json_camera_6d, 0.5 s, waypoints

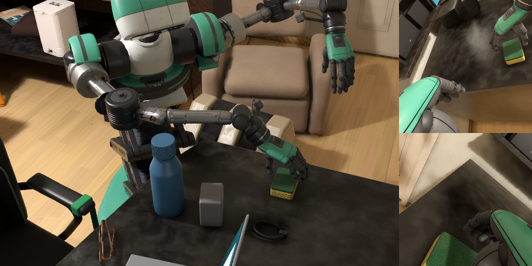R 248 111 1401, 18 80 57, 92 7 -38, 78, tips 15 0 124, 21 93 125, 4 94 126, -12 94 122, -27 92 108. L 397 -163 1493, 3 80 60, -10 -59 80, 96, tips 16 12 123, 21 -106 124, 4 -106 125, -13 -106 122, -28 -104 103. Camera 979, -3 -81 -59
{"right": {"position": [0.248, 0.111, 1.401], "rotation": [0.343, -0.593, 0.729, 0.922, 0.065, -0.381], "gripper": 0.078, "thumb": [0.015, 0.000, 0.124], "index": [0.021, 0.093, 0.125], "middle": [0.004, 0.094, 0.126], "ring": [-0.012, 0.094, 0.122], "little": [-0.027, 0.092, 0.108]}, "left": {"position": [0.397, -0.163, 1.493], "rotation": [-0.995, 0.079, -0.062, -0.096, -0.594, 0.799], "gripper": 0.096, "thumb": [0.016, 0.012, 0.123], "index": [0.021, -0.106, 0.124], "middle": [0.004, -0.106, 0.125], "ring": [-0.013, -0.106, 0.122], "little": [-0.028, -0.104, 0.103]}}

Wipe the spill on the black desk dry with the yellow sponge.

{"right": {"position": [0.206, 0.016, 1.360], "rotation": [0.339, -0.595, 0.729, 0.924, 0.066, -0.375], "gripper": 0.078, "thumb": [0.015, 0.000, 0.124], "index": [0.021, 0.094, 0.125], "middle": [0.004, 0.094, 0.126], "ring": [-0.012, 0.094, 0.122], "little": [-0.028, 0.094, 0.107]}, "left": {"position": [0.397, -0.163, 1.493], "rotation": [-0.995, 0.079, -0.062, -0.096, -0.593, 0.799], "gripper": 0.096, "thumb": [0.016, 0.013, 0.123], "index": [0.021, -0.106, 0.124], "middle": [0.004, -0.107, 0.125], "ring": [-0.013, -0.107, 0.122], "little": [-0.028, -0.105, 0.102]}}
